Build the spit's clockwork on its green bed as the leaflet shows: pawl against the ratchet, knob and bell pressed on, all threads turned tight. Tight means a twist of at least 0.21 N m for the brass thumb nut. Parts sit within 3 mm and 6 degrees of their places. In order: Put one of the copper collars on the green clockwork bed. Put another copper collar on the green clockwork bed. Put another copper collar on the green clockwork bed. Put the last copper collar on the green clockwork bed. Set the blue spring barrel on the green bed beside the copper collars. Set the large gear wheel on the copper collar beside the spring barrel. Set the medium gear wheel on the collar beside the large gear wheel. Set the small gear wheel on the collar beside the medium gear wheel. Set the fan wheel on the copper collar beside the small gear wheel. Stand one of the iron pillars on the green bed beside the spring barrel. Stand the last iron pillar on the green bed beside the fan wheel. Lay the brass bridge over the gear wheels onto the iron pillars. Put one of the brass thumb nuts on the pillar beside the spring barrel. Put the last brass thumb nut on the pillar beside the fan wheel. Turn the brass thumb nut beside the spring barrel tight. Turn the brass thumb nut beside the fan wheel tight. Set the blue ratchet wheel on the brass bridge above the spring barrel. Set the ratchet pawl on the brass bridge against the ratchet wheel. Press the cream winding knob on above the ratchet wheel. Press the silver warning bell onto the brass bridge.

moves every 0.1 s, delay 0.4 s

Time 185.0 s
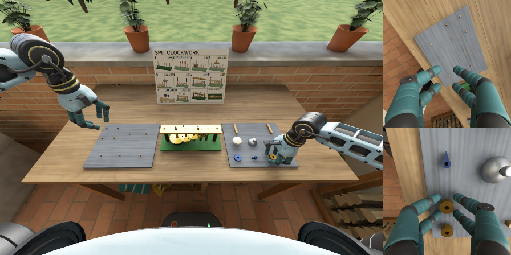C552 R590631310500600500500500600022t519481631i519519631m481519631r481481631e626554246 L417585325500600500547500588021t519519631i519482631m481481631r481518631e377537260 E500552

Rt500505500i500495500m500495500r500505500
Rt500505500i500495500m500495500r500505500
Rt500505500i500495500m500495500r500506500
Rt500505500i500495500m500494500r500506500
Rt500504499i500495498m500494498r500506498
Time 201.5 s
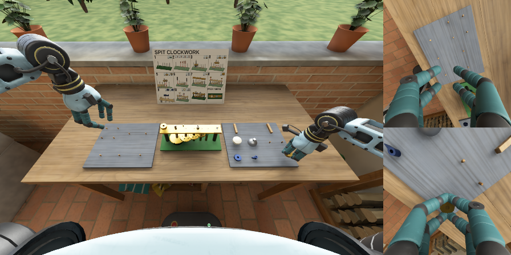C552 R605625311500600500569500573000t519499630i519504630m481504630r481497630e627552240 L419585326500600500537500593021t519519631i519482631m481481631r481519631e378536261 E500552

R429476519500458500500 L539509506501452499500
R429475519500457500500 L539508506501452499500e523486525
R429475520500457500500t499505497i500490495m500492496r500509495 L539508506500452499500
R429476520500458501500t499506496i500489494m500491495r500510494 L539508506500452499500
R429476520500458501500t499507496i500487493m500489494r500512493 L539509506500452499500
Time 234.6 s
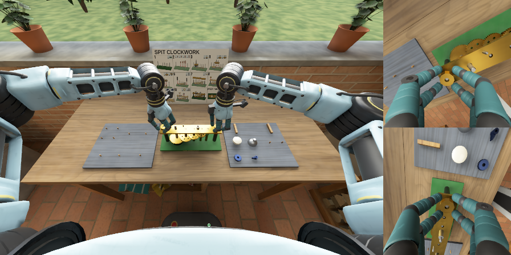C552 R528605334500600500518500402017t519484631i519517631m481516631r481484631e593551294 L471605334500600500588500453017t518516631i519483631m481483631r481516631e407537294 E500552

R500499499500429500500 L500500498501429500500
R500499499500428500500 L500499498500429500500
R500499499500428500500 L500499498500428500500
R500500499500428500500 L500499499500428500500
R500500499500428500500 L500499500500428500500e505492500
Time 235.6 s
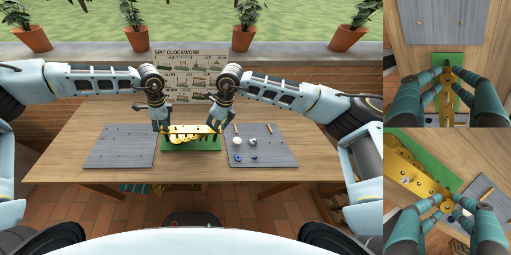C552 R528606334500600500572500569017t519484631i519517631m481516631r481484631e593552294 L471606334500600500491500600017t518516631i519483631m481483631r481516631e408532293 E500552

R500499499500428500500t500505500i500496500r500505500 L500500499499429500500t500495500r500496500e506491500
R500499499500428500500t500505500i500496500m500495500r500505500 L500500499500428500500t500495500i500505500m500506500r500496500
R500500499500452500500t500505500i500496500m500495500r500505500 L500499499500452500500t500495500i500505500m500506500r500496500
R500500499500495500500t500505500i500496500m500495500r500505500 L500499499500495500500t500499500m500506500r500496500
R500500499500535500500t500505500i500496500m500495500r500505500 L500499499500534500500i500505500r500496500
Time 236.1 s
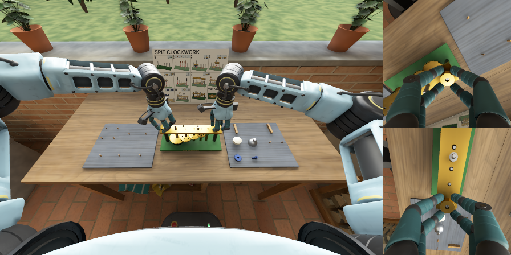C552 R528605334500600500478500598010t519488631i519514631m481513631r481488631e593551294 L471605334500600500410500544009t518512631i519487631m481488631r481513631e409529293 E500552

R499499499500558500500i500496500m500495500 L500500499500557500500t500502500i500505500m500504499r500495500
R499499499500566500500i500496501 L499500499500565500500t500494498i500507497m500508496r500493497
R500500499500568500500t500507497i500492497m500491496r500509496 L499500499500568500500t500484492i500521487m500523486r500479488
R500500499500568500500t500515492i500480489m500478488r500522488 L499500499500568500500t500475486i500532476m500535474r500467476e498506501
R500500499500569500500t500520489i500474483m500472482r500528482 L500499499500568500500t500475484i500535472m500537470r500464472
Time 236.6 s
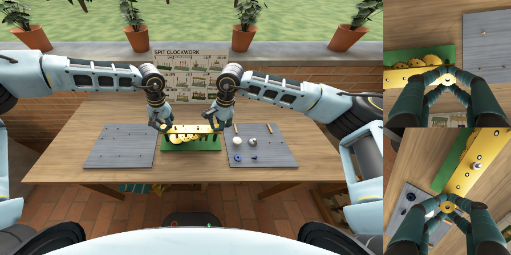C552 R528606334500600500454500589000t519494632i519509631m481508632r481494631e593551294 L471606334500600500402500519000t519509631i519493631m481494632r481509631e410527293 E500552

R500500499500569500500t500525483i500466474m500464472r500536472e499497501 L500499499500568500500m500533473
R500499499501569500500t499526483i500465473m500465472r500534473 L500499499500568500500
R500499499501569500500t499523484i500468475m500465473r500532474 L500499499500568500500
R500499499501569500500t499526482i500466472m500463470r500534471 L500499499500568500500t499481487
R500499499500569500500t499525483i500467474m500464471r500533473 L500499499500568500500i500535472
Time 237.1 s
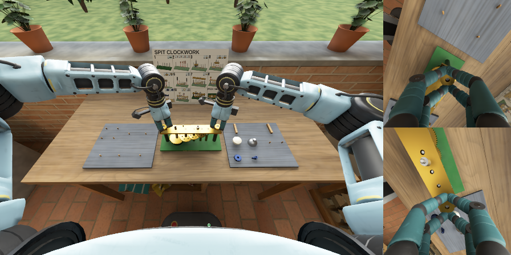C552 R528606334500600500548500588000t519497630i519504630m481504631r481498630e593552294 L471606334500600500460500592000t519502628i519495630m481499629r481506630e409530293 E500552

R500499499500568500500t499525483i500467473m500462469r500534471 L500499499501569500500
R500499499500568500500 L500499499501569500500i500536471e499505501
R500499499500569500500 L500499499500568500500
R500499499500569500500 L500499499500568500500t499483489
R501499498501569500500r500533472 L500499499500568500500
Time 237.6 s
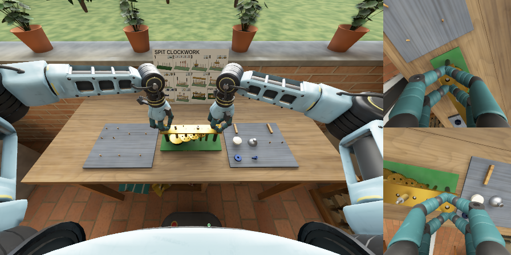C552 R528606334500600500600500509000t520497630i519504630m481505631r481499629e593551294 L471606334500600500553500585000t520501627i519494631m481500629r481506630e408534294 E500552

R501499498501569500500i500465472 L501499499500568500500e500504501
R501499498500569500500t498526482 L501499499500568500500
R501499498500569500500 L501499499500568500500
R500499498500568500500t498523485i500468476m500463471r500530476e497498502 L501499499500568499500r500463471
R500499498500568500500t498523484i500468475m500462470r500530476 L501499499500569500500i500538469
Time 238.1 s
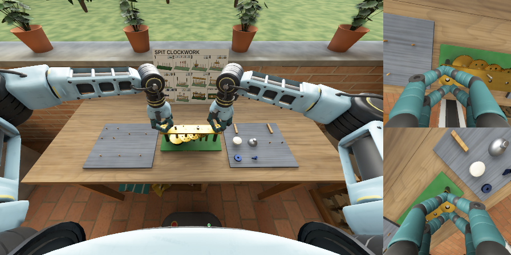C552 R528606334500600500570500428000t520497630i519505630m481506632r481500629e593552293 L471606334500600500599500513000t520500626i519493631m481501628r481507631e407536294 E500552

R500499498500569500500t498524484i500467474m500462469r500530475 L501499499500569500500m500529475e500504501
R500499498500569500500t498525483i500466473m500460467r500531474 L501499498500569500500
R500499498500569500500 L501499498500568500500m500528476r500462470
R500499498500557500500t499527482 L501499498500557500500
R500499498500536501500 L501500498500536500500
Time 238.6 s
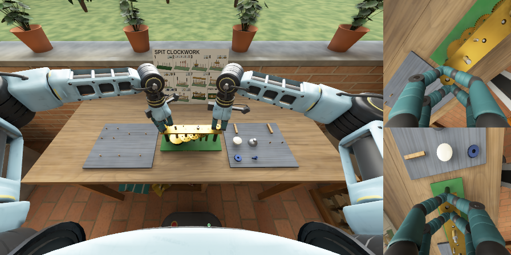C552 R528606334500600500470500405000t520496630i519504630m481507633r481501628e593551293 L471606334500600500558500419000t520499626i519492632m481503627r481508632e406538294 E500552

R500499498500517501500m500458466
Lm500527478
Lm500526478r500459469
R500499498500501500500
L500500498
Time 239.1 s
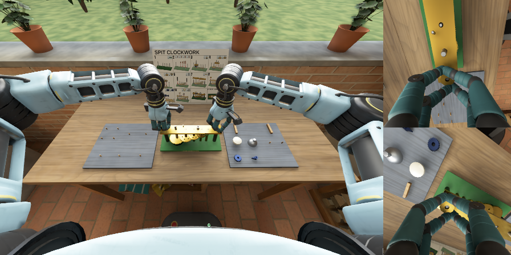C552 R528606334500600500411500453000t520495631i519504630m481509633r481502627e593552293 L471606334500600501485501401000t520498626i519491632m481504626r481511632e406540294 E500552

Rt499527482m500458467r500529476 Li500539470
Rt499519488i500475482m500467476r500520485 Lt499492495i500530479m500517487r500468479
Rt499502496i500495495m500488491r500499498 Lt499506502i500511493m500497500r500487493
Rt499490500i500510501m500504497r500483503 Lt499517506i500495499m500481505r500502499
Rt499490501i500512502m500505499r500481505 Lt499518506i500494500m500479506r500504499
R501499499r500480506 Lt499520506i500495499m500479506r500503499
Ri500508502m500503500r500479506 Lt499522506m500476507
Rt499498500i500503501r500478506 Lt498514503m500476506
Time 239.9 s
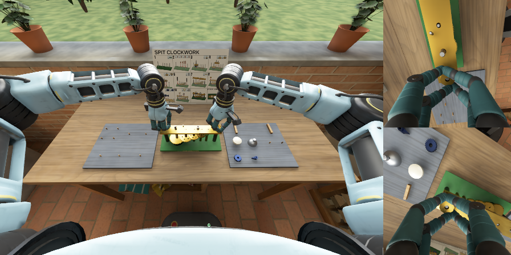C552 R528606334500600500410500456000t520493630i519504629m481511632r481502626e593552293 L471606334500600500483500401000t520498625i519490632m481504625r481513632e406540294 E500552

R504501500500498500500t499495500i500504500m500504500r500474505 Lt499505500i500496500m500487502r500503500
R505501500500484500500r500472505 L502499500500495500500t500499499m500497500
R503500499500467500500i500503500r500482503 L502499499500489500500m500503499
R501499499500454500500t500500499r500501500 L500499499500485500500i500499500
R499499499500448500500t500501500r500509499 L499500499500483500500t500499500m500503500
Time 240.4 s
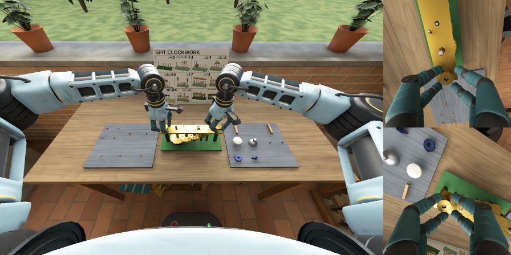C552 R528606334500600500410500456016t519483631i519516631m481516631r481493628e594552294 L471606334500600500482500402021t518521632i519484631m481480632r481516631e407540294 E500552

R499500499500447500500r500510499 L499500499500483500500
R499500499500449500500t500495500i500506500m500506500r500501499 L500500499500484500500t500505500i500495500m500495500r500506500e502495500
R497500500500464500500 L497499498500488500500
R493499500501480500500 L493499498
R489499501 L489499497
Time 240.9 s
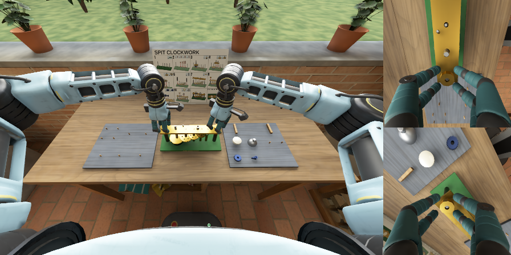C552 R528606334500600500444500417022t518480631i519519631m481519632r481476632e593552294 L471606334500600500499500400022t519519631i519481631m481481631r481519631e406540294 E500552

R488499501 L488499497
R490499501 L490499498
R493499500 L493500498
hold
R499500499500500500500
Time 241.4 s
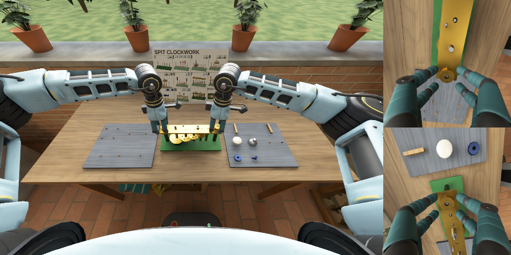C552 R526606334500600500480500402033t518475631i519524631m481525632r481476631e591552294 L469606334500600500512500401032t519524631i519476631m481476631r481524631e405538293 E500552

hold
Rt500505500i500495500m500494500r500506500 Lt500496500i500505500m500505500r500494500
hold
Ri500495500m500494500 Lt500496500i500505500
Rt500505500i500495500m500494500r500506500 Lt500496500i500505500m500505500r500494500
Rt501500500i500495500m500494500r500506500 Lt500496500i500501500m500505500r500494500
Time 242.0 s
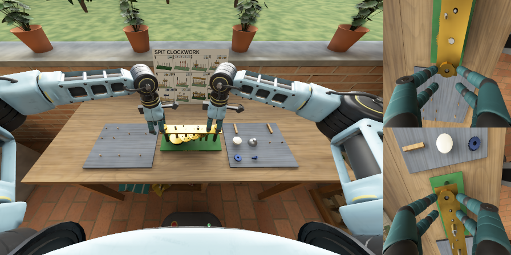C552 R523606335500600500481500402033t518475631i519525631m481525632r481475631e589552296 L466606334500600500512500401032t519525631i519476631m481475631r481525631e403539292 E500552

Ri500499500m500494500 Lt500501500i500499500r500494500
Rt500499500m500494500r500506500 Lm500505500r500494500
Rm500494500r500506500 Lm500505500r500494500
Rm500494500r500506500 Lr500494500
Rm500494500r500506500 Li500501500m500505500r500494500
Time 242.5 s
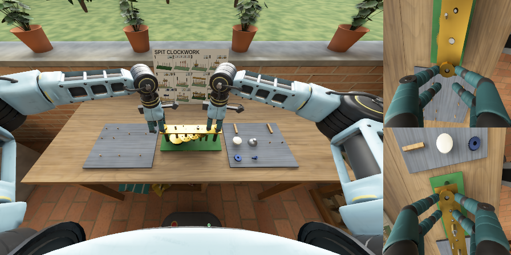C552 R523606335500600500481500402023t518480631i519519632m481517632r481483631e589552296 L466606334500600500512500401023t519520631i519480631m481482631r481516631e403539292 E500552

Rm500494500r500506500 Lm500505500r500494500
Rt500506498i500490497m500492496r500508496 Lm500505500
Rt500517493i500474488m500478486r500522486 Lm500505500
Rt500526488i500462478m500466474r500533475 Li500502499m500503500
Rt500527486i500460474m500465471r500535472 Lt500490497i500518494m500515492r500483491
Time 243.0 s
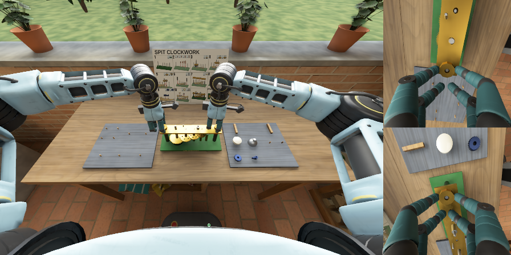C552 R523606335500600500481500402025t518479631i519520632m481508632r481491631e589552296 L466606334500600500512500401026t519521631i519479631m481488631r481508631e403539292 E500552

Rt500526487 Lt500479491i500532484m500529481r500469479
Lt500473487i500540475m500537471r500462468
hold
Li500539475r500463469
hold
hold
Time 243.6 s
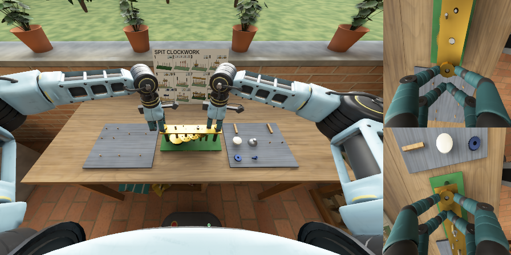C552 R523606335500600500481500402019t518482630i519517631m481505630r481495630e589552295 L466606334500600500512500401021t519519630i519482631m481493631r481504631e403539292 E500552

hold
hold
R501498498 L500498498
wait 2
R501498499500502500500 L500498499500502500500
R501498499500505500500 L500498499500505500500
R501498500500511500500 L500498500500511500500
R501498501500516499500 L500498501500516500500
R502498501501520499500 L501498501500520500500
R502498502501522499500 L501498502500522500500
R502498502501522500500e499495501 L501498502500522500500
R502498501500521500500 L501498501500521500500
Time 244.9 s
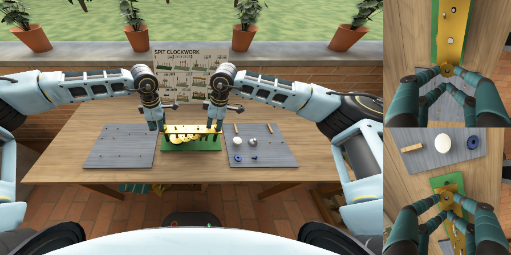C552 R523606335499600500476500403019t518482630i519517631m481504630r481495630e590552295 L466606334500600500507500400019t519518630i519482631m481494630r481503631e403539292 E500552

R502498501500517500500 L501498501500517499500
R501498500500513500500 L501498500500513499500
hold
hold
hold
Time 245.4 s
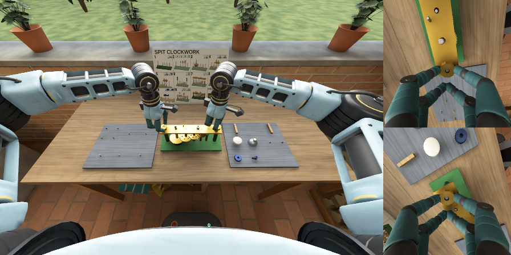C552 R524605336500600500449500414019t517482630i519517631m481504630r481495630e589551295 L466606335499600500478500402019t520518630i519482631m481494630r481503631e403539292 E500552

L501498498500502500500
hold
Rt502525488i499460473
Rt501513495i499477490m500480488r500519489 Lt499487495i501522490m500520488r500479487
Rt499500500i500501500m500501500r500501500 Lt500499500i500500501m500501500r500501500
Rt500498500i500502500m500502500r500498500 Lt500502500i500498500m500498500r500502500
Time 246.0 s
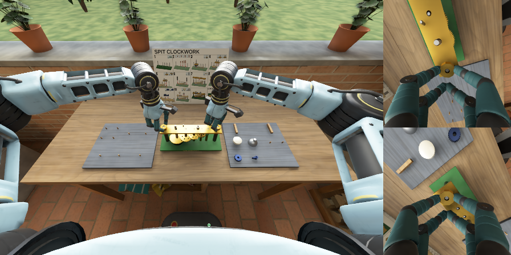C552 R524605336500600500441500419019t517482630i519517631m481504630r481495630e589551295 L466605335500600500468500405019t520518630i519482631m481494630r481503631e403540292 E500552

Rt500496500i500504500m500504500r500496500 Lt500504500i500496500m500496500r500504500
R501499499t501492500i500507500m500513500r500486500 L500499499t500509500i500493499m500486500r500513500
Rt501491500i500507499m500516500r500484500 Lt499510501i500492499m500485500r500518500
Rt502495501i500503500 Lt499504501i500495500m500487500
Rt502502501m500508500r500492500 Lt499498501i500501500
R500500499m500504500
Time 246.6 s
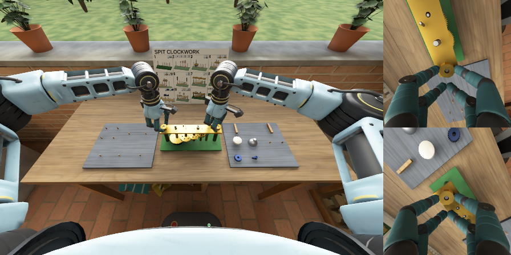C552 R524605336500600500440500420025t516479630i519520631m481508631r481493630e589551296 L466605335500600500467500406025t520520630i519479631m481491631r481506631e404540293 E500552

hold
hold
hold
R500489499t500503499i500495499m500496499r500504499 L497488498500499500500
R501479498t500512496i500482494m500482495r500517495 L493477497500498500500
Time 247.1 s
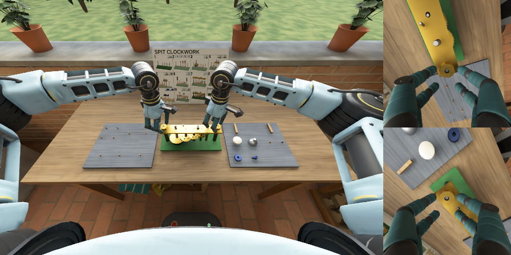C552 R524605337500600500440500420035t519474631i519525631m481523631r481477631e589551296 L466605336500600500467500406035t519525631i519474631m481476631r481524631e404540293 E500552

R505473494500497500500t500505499i500493498m500494499r500506499 L482473494500496500500
R511475488500493500500t500513496i500480493m500481493r500519493 L470476491500494500500
R519486481500487500500t500500501i500499501m500499501r500501501 L457480488500491500500e470494474
R526497474500482500500t500496502i500507503m500507503r500493503 L448481486500488500500e466497468
R532506469500479500500 L443481485500487501500e466497464
R535510466500477499500 L441481484499487501500
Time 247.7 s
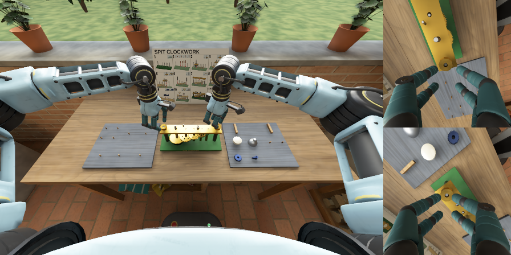C552 R525600336500600500440500420015t519483629i519514628m481514628r481486628e590549295 L464600335500600500469500405033t519524631i519475631m481476631r481524631e401538291 E500552

R536511464499476499500 L441482484499487501500
R536512464499476499500 L441482484499487501500
R535515465499476500500 L443483484500487501500
R533521467499478500500 L448484485500488501500
R528535473499482500500 L459487488499491501500
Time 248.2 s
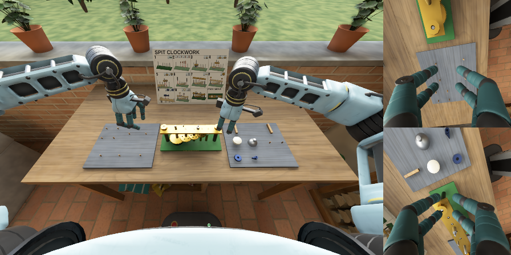C552 R533598328499600501458501409020t519481631i519517630m481517631r481483630e602549288 L446593331501600501482501402033t519524631i519475631m481476631r481524631e387537277 E500552

R521549480499487499500 L471490492499493501500
R513555488499492499500 L483495496
R506552494
R502538497
R501524498
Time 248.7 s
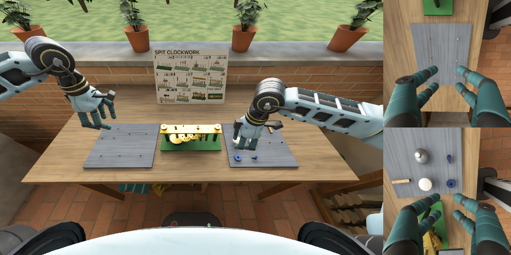C552 R548605314499600501490501400023t519480631i519519631m481520631r481480631e615552274 L423586326501600501499501400033t519524631i519475631m481476631r481524631e378541262 E500552

R500512498 L500499498
hold
R500501499
hold
hold
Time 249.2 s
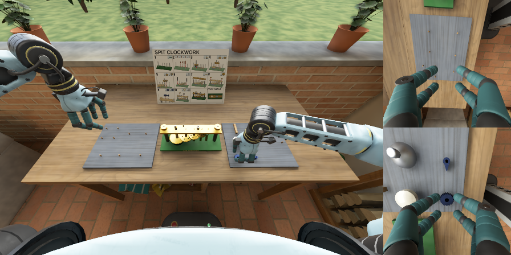C552 R552625310500600500500500400023t519480631i519520631m481520631r481480631e616558271 L417584324500600500504500400033t519524631i519475631m481476631r481524631e377541260 E500552

hold
hold
hold
R500500500
hold
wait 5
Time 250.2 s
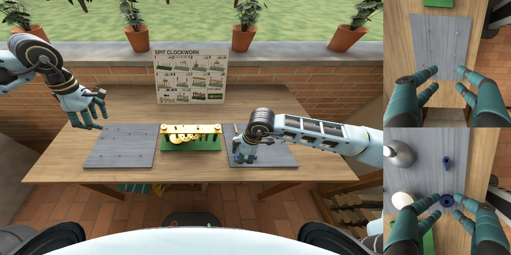C552 R552627310500600500500500400023t519480631i519520631m481520631r481480631e616559271 L417584324500600500504500400033t519524631i519475631m481476631r481524631e377541260 E500552

R501503499
R502506499
R502509499
R501510499
R500508499
R500505499
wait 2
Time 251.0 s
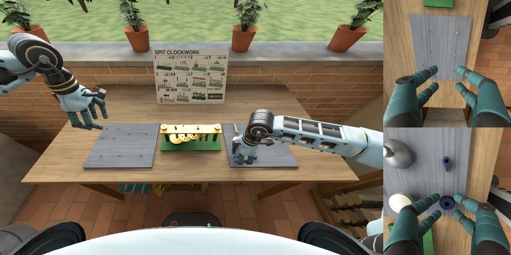C552 R552629310500600500500500400023t519480631i519520631m481520631r481480631e616559271 L417584324500600500504500400033t519524631i519475631m481476631r481524631e377541260 E500552

hold
Rt500505500i500496500m500495500r500505500
hold
Ri500496500m500495500
Rt500505500i500496500m500495500r500505500
Rt500505500i500496500m500495500r500505500
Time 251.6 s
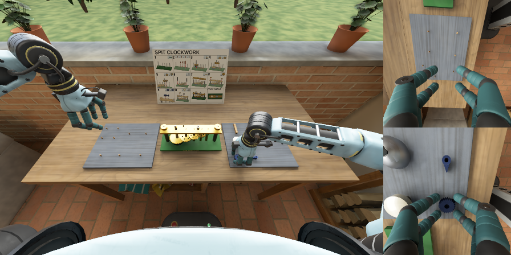C552 R552631310500600500500500400023t519480631i519519631m481520631r481480631e616560271 L417584324500600500504500400033t519524631i519475631m481476631r481524631e377541260 E500552

Ri500496500m500495500
Rt500505500i500496500m500495500r500505500
Rt500505500i500496500m500495500r500505500
Rt499500500i500496500m500500499r500501500
Rt500501500i500499500m500497499r500502499
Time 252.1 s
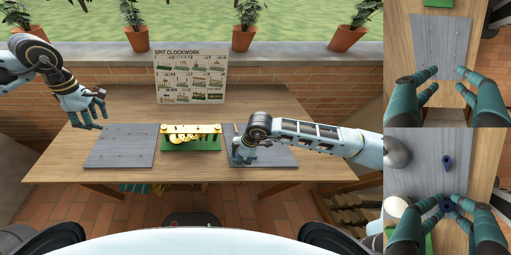C552 R552631310500600500500500400009t519488631i519514631m481512631r481488631e616560271 L417584324500600500504500400033t519524631i519475631m481476631r481524631e377541260 E500552

Rt500504498i500494498m500492497r500507497
Rt500508497i500490496m500487495r500512495
Rt500509496i500488494m500486494r500513494
Ri500488494m500487494r500512494
Rt499507497r500511495
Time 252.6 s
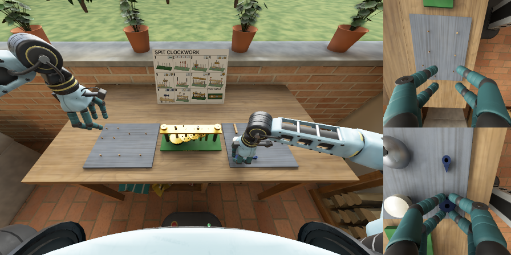C552 R552631310500600500500500400004t519490631i519511631m481510631r481490631e616560271 L417584324500600500504500400033t519524631i519475631m481476631r481524631e377541260 E500552

hold
hold
R500493499
R499484500
R493468502500499500500
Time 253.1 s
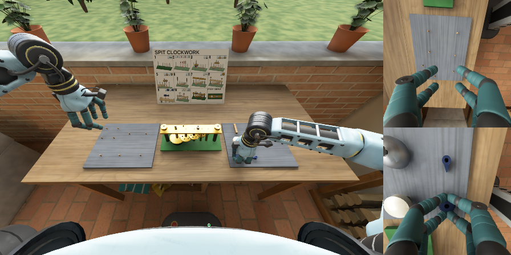C552 R552631310500600500500500400000t520494630i519507630m481505630r481494630e616560271 L417584324500600500504500400033t519524631i519475631m481476631r481524631e377541260 E500552

R484454505500498500500
R471447508500496500500e484483525
R460447512500494500500e474482535
R450454515500493500500e462483543
R443463518500493500500
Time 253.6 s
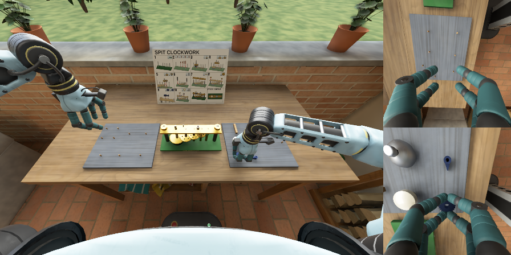C552 R551624311500600500500500400000t520494630i519507630m481505630r481494630e616559271 L417584324500600500504500400033t519524631i519475631m481476631r481524631e376541260 E500552

R438472519500492500500
R435478520500492500500
R434481520500492501500
R434483520501492501500
R435484520501491501500
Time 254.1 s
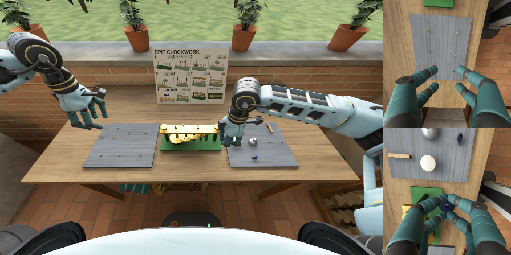C552 R533605317500600500508500400000t520494630i519507630m481505630r481494630e605552285 L417584324500600500504500400033t519524631i519475631m481476631r481524631e377541260 E500552

R435484520501491501500
R437484520501491501500
R440486519501492501500
R452494515502494501500
R466502511502496501500
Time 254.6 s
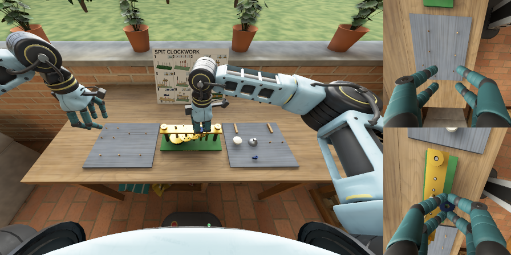C552 R505597326501600499520499402000t520494630i519507630m481505630r481494630e580548300 L417584324500600500504500400033t519524631i519475631m481476631r481524631e377541260 E500552

R482509506
R492512503
R499511501
R501507500
hold
